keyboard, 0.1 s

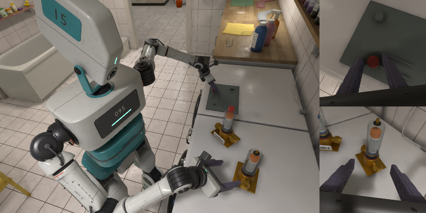R 192 705 351, 72 60 35, 44 -1 -90, 85. L 298 847 1034, 46 88 11, 24 -1 -97, 44. Base. Camera 1702, -7 69 72, 100 10 0

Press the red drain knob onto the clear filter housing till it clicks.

L> x29
